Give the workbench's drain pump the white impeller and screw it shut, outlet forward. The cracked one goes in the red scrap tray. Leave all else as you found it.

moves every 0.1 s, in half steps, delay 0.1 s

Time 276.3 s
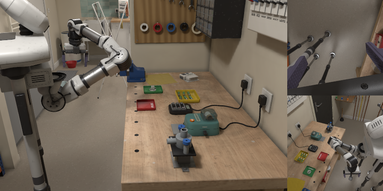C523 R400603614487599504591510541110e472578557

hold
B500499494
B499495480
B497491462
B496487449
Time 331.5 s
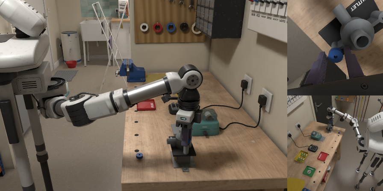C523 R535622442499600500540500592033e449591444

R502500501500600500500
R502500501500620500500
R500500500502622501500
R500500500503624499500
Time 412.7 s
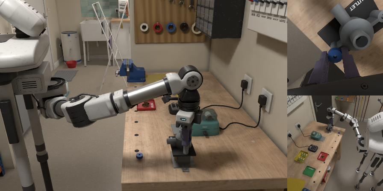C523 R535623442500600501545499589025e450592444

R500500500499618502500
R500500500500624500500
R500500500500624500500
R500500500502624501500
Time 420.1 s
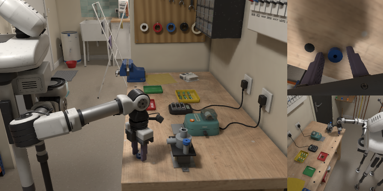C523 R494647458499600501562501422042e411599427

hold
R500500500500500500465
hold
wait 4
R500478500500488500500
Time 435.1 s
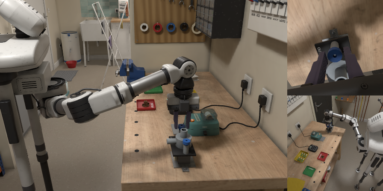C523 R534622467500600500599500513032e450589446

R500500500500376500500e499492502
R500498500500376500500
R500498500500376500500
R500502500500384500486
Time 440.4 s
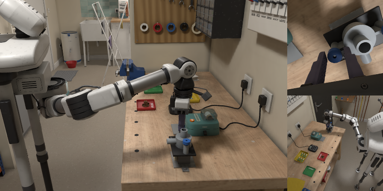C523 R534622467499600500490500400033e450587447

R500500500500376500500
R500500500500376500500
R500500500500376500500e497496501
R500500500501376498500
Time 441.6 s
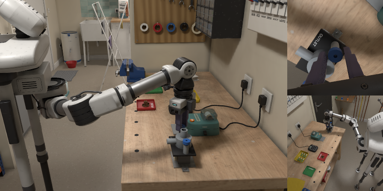C523 R534622467500600501551500586033e451591446

R500498500498426499500
hold
R500500500500496500500
hold
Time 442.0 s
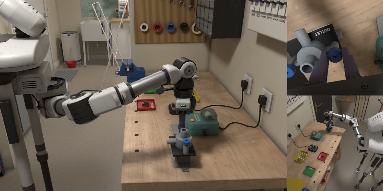C523 R534622467500600500510500599025e451590446

hold
R498500499500508500500
R500500500500550500490
R500500500502596501500
R500500500502620501500e492478505
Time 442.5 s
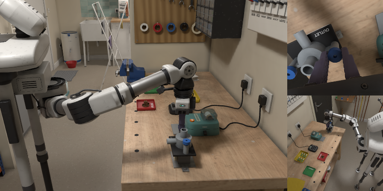C523 R534622467500600500524500597025e450589446

R500500500502622501500
R500500500502624501500
R500500500502624501500
R500500500500624500500
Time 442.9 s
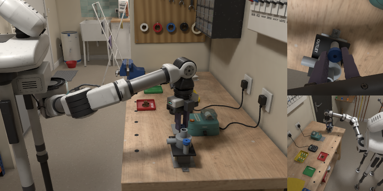C523 R534622467499600500590500544025e449585447

R500500500500624500500
R500500500500624500500
R500500500500622500500
R500500500502622501500
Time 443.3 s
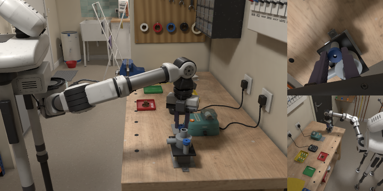C523 R534622467499600500590501457025e448581448

R500500500502624501500e499496502
R500500500502624501500
R500500500502624501500e499506497
R500500500502624501500
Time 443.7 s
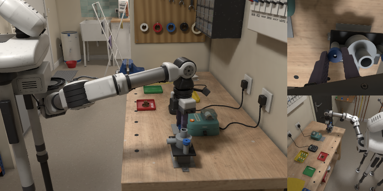C523 R534622467499600500523500403025e447578449

R500500500502624501500e500500500
R500500500501624498500e502506497
R500500500501624498500
R501500498503624499500e501504498
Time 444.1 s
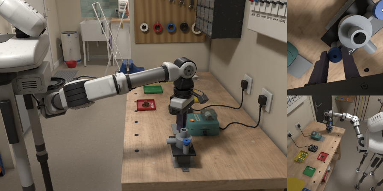C523 R534622467499600500438499421025e447579449

R501500498503624499500e501504498
R501500498501624498500
R500500500500624500500e499502497
R500500500500624500500
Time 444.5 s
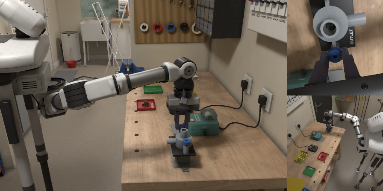C523 R534622467499600501400499499025e447578449

R500500500500616500510
R500500500500574500508
R500500500500528500500
hold
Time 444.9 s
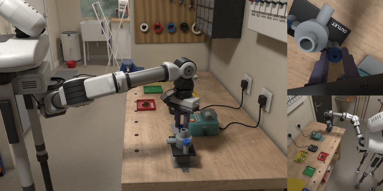C523 R534622467499600500427499568025e447577450

hold
hold
hold
hold
R500500500500450500500
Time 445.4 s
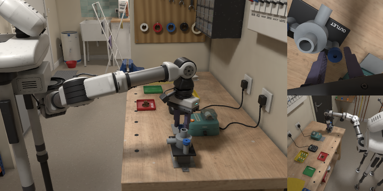C523 R534622467499600500428499570033e447577450

R501500498500400500500
R499500497500378500500
R500500500500378500500
R499500502498378499500
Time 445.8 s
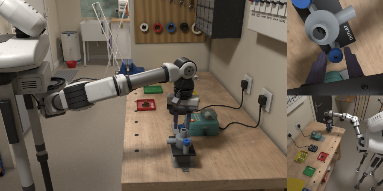C523 R534622467499600501400499509033e448580448

R500500500498376499500
R498500499500376500500
R500500500500376500500
R501500498500376500500
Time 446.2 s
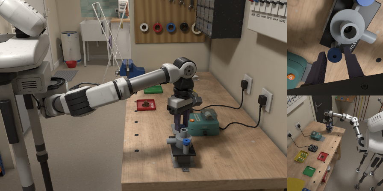C523 R534622467499600501431500428033e449584447

R500500500500376500500
R500500500500378500500
R500500500498378499500
R500500500498376499500
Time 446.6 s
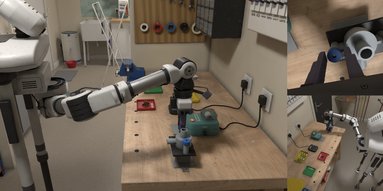C523 R534622467499600500513500401033e450588446

R500500500500376500500e500502500
R500500500500376500500
R500500500500376500500
R500500500500376500500
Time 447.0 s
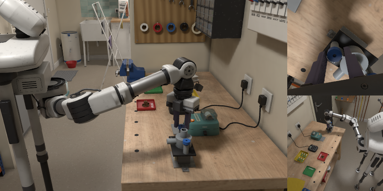C523 R534622467500600500586501448033e450589446

R502500501500376500500e495490501
R502500501500376500500
R500500500500378500500
R500502500500378500500
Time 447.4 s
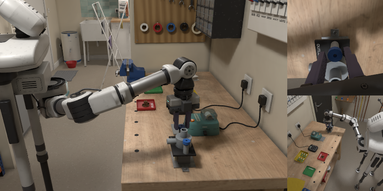C523 R534622467499600501594500535033e450589446

R500500500498376499500e496494500
R500500500498376499500e495486501
R498498499500384500486
R500500500500426500500
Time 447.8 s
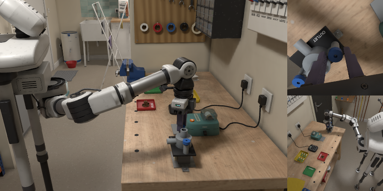C523 R534622467500600500532500595033e450589446

R500500500500472500500
R500500500
hold
hold
R499500497500508500500
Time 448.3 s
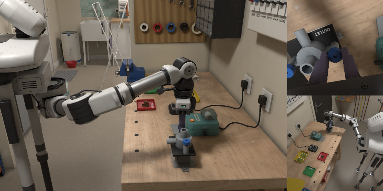C523 R534622467500600501510499600025e451590446

R499500497500550500490
R499500497500596500500
R499500497502620501500
R499500497502626501500
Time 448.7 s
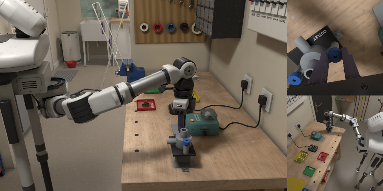C523 R534622467500600500542500591025e450589446

R501500498502626501500
R501500498500626500500
R501500498500626500500
R501500498500626500500e491474507
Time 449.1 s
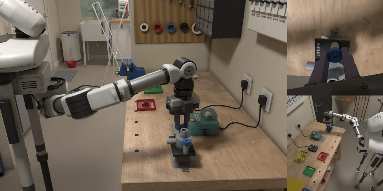C523 R534622467499600500597500524025e449585447

R501500498500626500500
R501500498502626501500
R501500498502626501500
R501500498500626500500e498492503
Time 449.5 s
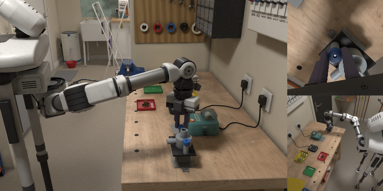C523 R534622467500600500579501439025e448581448

R501500498500624500500
R501500498502624501500e499496502
R501500498502624501500e503506499
R501500498502626501500
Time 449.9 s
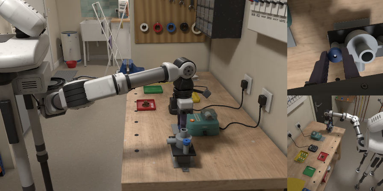C523 R534622467500600500501500400025e447579449

R501500498502626501500e501504498
R501500498500624500500e499504497
R501500498500624500500
R498500499500626500500e498502499
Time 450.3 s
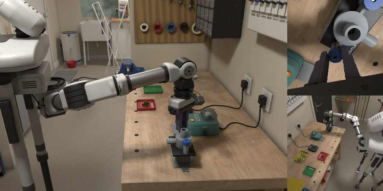C523 R534623467499600500423500437025e448579448

R500500500500626500500
R500500500502626501500e503504499
R500500500502628501500e501504498
R500500500500620500490
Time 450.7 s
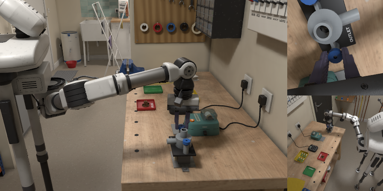C523 R534623466499600500402499520026e447579449

R502500501500578500490
R502500501500532500490
hold
hold
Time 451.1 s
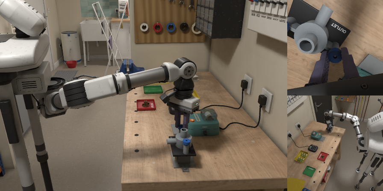C523 R534623467499600500428499569024e447578449

hold
hold
R501500498500528500500
R501500498500548500512
R503500499500540500500
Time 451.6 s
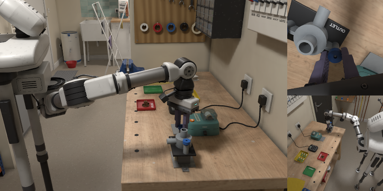C523 R534623467499600501436499577025e447578449

hold
R501500498
hold
hold
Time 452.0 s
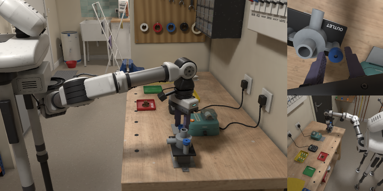C523 R534623466499600501445499584036e447577450

hold
hold
R499476502500492500500
R496450502499482497500
R481428508497466493500e483478501
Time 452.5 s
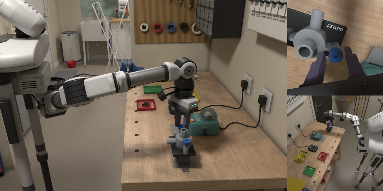C523 R534621466499600501444499583036e447576450

R468426511495456492500e475494487
R474450508497468493500e488514481
R489482503499486497500e505530484
R497500501500496500540e513532489
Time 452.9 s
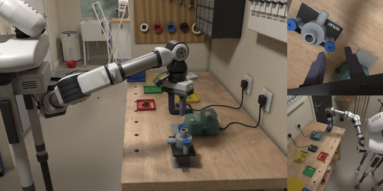C523 R530607468504600499425504567036e443575448

R473488510495482492540e481518477
R438468521488460481540e434500458
R411464528482446473540e411506446
R407474530478444470529e404508449
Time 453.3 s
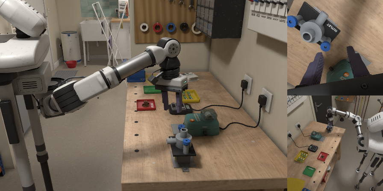C523 R524604470511599496417512554051e438579443

R425486525481454477500e416502466
R444490520486470485500
R468496511491484492500
R488500504
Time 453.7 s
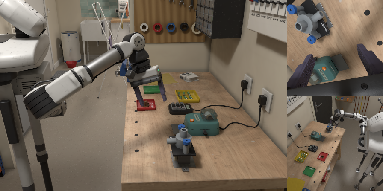C523 R507600476531595489408533522080e421579435

hold
R502500501502500501500
hold
R500500500
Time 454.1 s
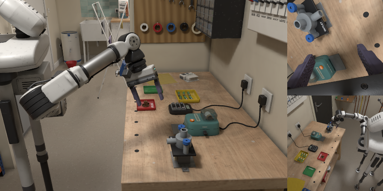C523 R506600476532594488408534519080e420580435

hold
hold
hold
hold
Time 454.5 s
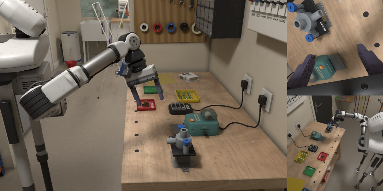C523 R506600476532594488408534519080e420580435

hold
hold
hold
hold
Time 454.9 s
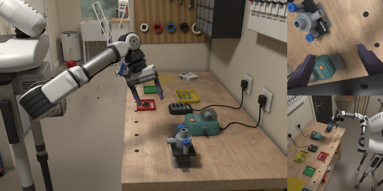C523 R506600476532594488408534519080e420580435

done
